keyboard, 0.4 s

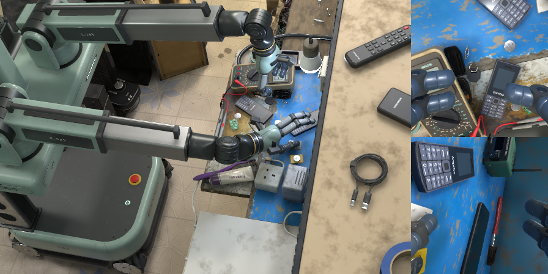R 72 1551 991, 82 39 42, 35 -92 17, 87, tips 0 -52 146, 12 52 147, -12 52 147. L 7 1500 1126, 12 99 -5, -49 2 -87, 43, tips 0 31 130, 12 -30 131, -12 -30 131. Camera 1614, -11 84 54, 99 13 0

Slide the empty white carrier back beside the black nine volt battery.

R> d18 f1 s9 e10 z14 thumb 0 -2 0 L> x1
